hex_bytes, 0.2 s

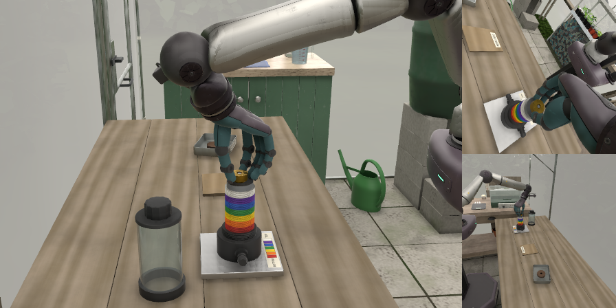R 12 335 822, 0 100 0, 74 0 67, 21, tips 11 28 124, 21 63 125, 4 66 126, -12 60 122, -28 62 109. Base. Camera 499, 0 35 94, 100 0 0

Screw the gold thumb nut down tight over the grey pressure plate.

8097FE7F47FB8197F9EF67FE7C581A80082280F805814811800800800800800800800800800
